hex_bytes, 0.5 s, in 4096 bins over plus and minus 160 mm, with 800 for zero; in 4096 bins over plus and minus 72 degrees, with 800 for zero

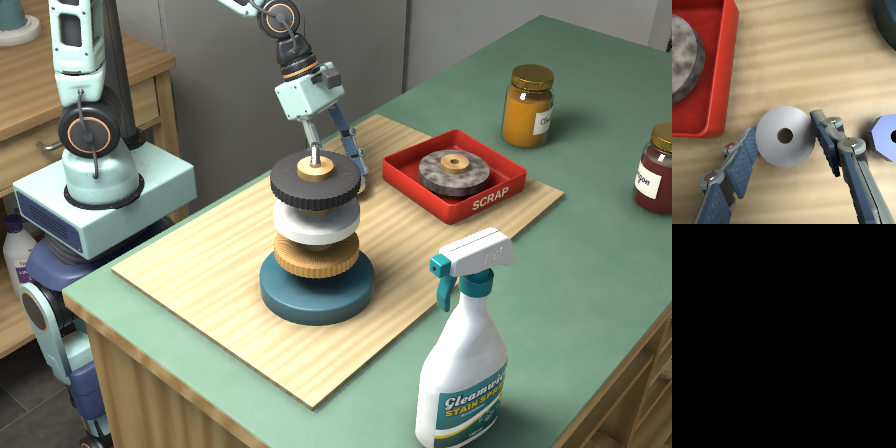R 20 787 1213, 40 87 -30, -60 0 -80, 58. Base. Camera 842, 0 59 80, 100 0 0

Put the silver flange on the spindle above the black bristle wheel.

B2498841A7A17FD8AC9EA800800800
